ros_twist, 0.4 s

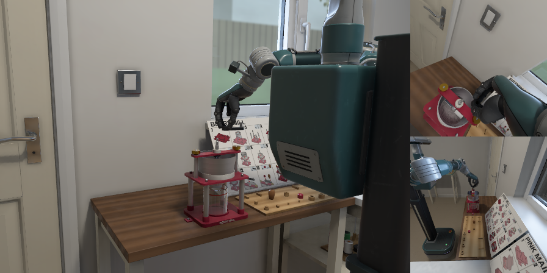R 493 -35 291, 0 11 -99, 97 22 2, 15, tips 15 32 124, 24 61 125, 7 62 126, -10 43 56, -22 42 51. Base. Camera -410 549 445, 86 -49 -18, -49 -87 2

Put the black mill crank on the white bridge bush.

twist: {linear: {x: -0.001, y: 0.057, z: -0.036}, angular: {x: 0.02, y: 0.00, z: -0.12}}
gripper: {position: 0.000}
thumb: {thumb_x: 0.000, thumb_y: 0.000, thumb_z: 0.000}
index: {index_x: 0.000, index_y: 0.000, index_z: 0.000}
middle: {middle_x: 0.000, middle_y: 0.000, middle_z: 0.000}
ring: {ring_x: 0.000, ring_y: 0.000, ring_z: 0.000}
little: {little_x: 0.000, little_y: 0.000, little_z: 0.000}
cmd_vel: {linear: {x: 0.000, y: 0.000}, angular: {z: 0.000}}
